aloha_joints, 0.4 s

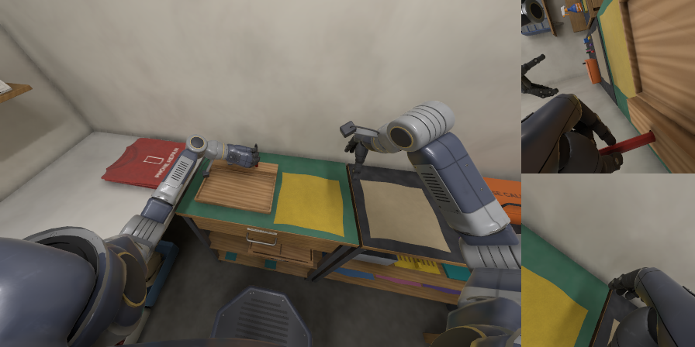R joints 43 70 -59 104 47 -97 41, 527 -194 220, 0 0 -100, 100 0 0, 96, tips 15 -12 123, 21 106 124, 4 106 125, -13 107 122, -28 104 102. L joints 43 44 -52 72 94 -68 -139, 608 129 103, 77 -40 -49, 46 89 0, 2, tips 16 -33 125, 16 -57 126, 6 -44 68, -10 -41 61, -21 -40 55. Torso joints 551. Base. Camera 110 14 608, 63 12 -77, 18 -98 0
[0.745, 0.767, -0.909, 1.259, 1.638, -1.194, -2.422, 0.02, 0.016, -0.033, 0.125, 0.016, -0.057, 0.126, 0.006, -0.044, 0.068, -0.010, -0.041, 0.061, -0.021, -0.040, 0.055, 0.755, 1.215, -1.027, 1.823, 0.817, -1.700, 0.708, 1.00, 0.015, -0.012, 0.123, 0.021, 0.106, 0.124, 0.004, 0.106, 0.125, -0.013, 0.107, 0.122, -0.028, 0.104, 0.102, 0.551, 0.000, 0.000, 0.000]

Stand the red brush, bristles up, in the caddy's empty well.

[0.737, 0.735, -0.907, 1.220, 1.634, -1.185, -2.482, 0.00, 0.017, -0.040, 0.123, 0.017, -0.052, 0.124, 0.006, -0.044, 0.068, -0.011, -0.041, 0.061, -0.021, -0.040, 0.054, 0.755, 1.215, -1.027, 1.823, 0.817, -1.700, 0.708, 1.00, 0.015, -0.012, 0.123, 0.021, 0.106, 0.124, 0.004, 0.106, 0.125, -0.013, 0.107, 0.122, -0.028, 0.104, 0.102, 0.551, 0.000, 0.000, 0.000]
